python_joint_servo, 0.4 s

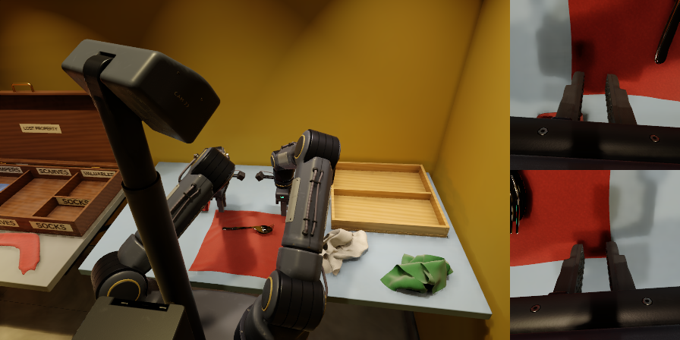R joints -7 53 2 77 -26 56 -65, 564 -134 821, 0 0 -100, 100 -1 0, 22. L joints -45 74 -67 77 -132 -65 72, 560 104 824, -1 0 -100, -100 1 1, 22. Torso joints 465. Base. Camera -358 -233 1634, 81 17 -56, 16 -98 -7
right.servo_j([-0.123, 0.919, 0.037, 1.351, -0.456, 0.975, -1.136])
right.gripper.move(0.022)
left.servo_j([-0.785, 1.298, -1.174, 1.340, -2.296, -1.139, 1.249])
left.gripper.move(0.022)
torso.move(0.465)
base.move(0.000, 0.000, 0.000)

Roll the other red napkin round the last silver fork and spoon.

right.servo_j([-0.125, 0.944, 0.036, 1.337, -0.459, 0.964, -1.131])
left.servo_j([-0.735, 1.317, -1.165, 1.306, -2.287, -1.127, 1.231])
